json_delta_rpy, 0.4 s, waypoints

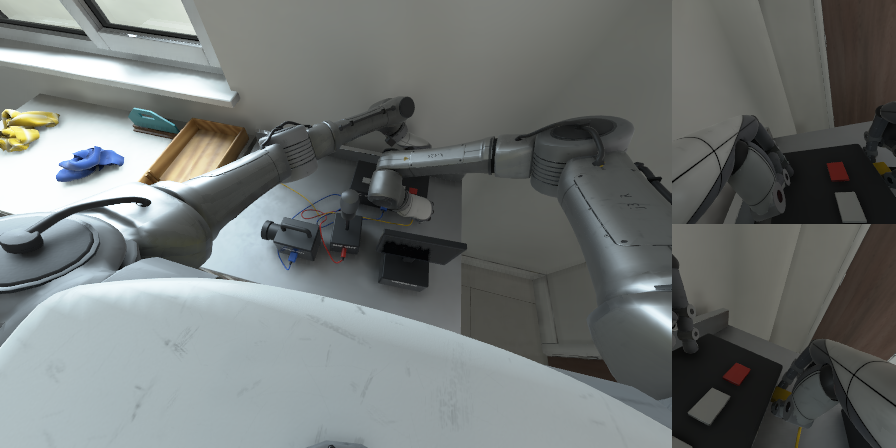R 549 -139 47, 30 -7 -95, -3 -100 6, 6, tips 16 36 134, 19 66 135, 7 49 67, -11 46 60. L 686 -123 88, -27 -24 -93, -32 93 -15, 0, tips 23 -48 87, 19 -50 133, 7 -47 80, -11 -43 72. Base. Head 15 62. Camera 114 17 691, 45 12 -88, 25 -97 0

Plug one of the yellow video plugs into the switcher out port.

{"right": {"position": {"x": 1.0, "y": 0.2, "z": -0.7}, "rotation": {"roll": 0.0, "pitch": 0.2, "yaw": 0.1}, "grip": 0.00, "thumb": {"thumb_x": 0.0, "thumb_y": 1.8, "thumb_z": -0.5}, "index": {"index_x": -0.4, "index_y": -2.6, "index_z": -0.7}, "middle": {"middle_x": 0.0, "middle_y": 0.0, "middle_z": 0.1}, "ring": {"ring_x": 0.0, "ring_y": 0.0, "ring_z": 0.1}}, "left": {"position": {"x": -4.2, "y": 2.4, "z": -19.2}, "rotation": {"roll": 0.7, "pitch": 0.6, "yaw": 0.0}, "thumb": {"thumb_x": 0.1, "thumb_y": -0.9, "thumb_z": 0.6}, "index": {"index_x": -2.0, "index_y": -12.5, "index_z": 3.5}, "middle": {"middle_x": 0.0, "middle_y": 0.1, "middle_z": 0.0}, "ring": {"ring_x": 0.0, "ring_y": 0.3, "ring_z": 0.5}}, "base": {"forward": -0.2, "left": -0.1, "turn_left": 0.0}}
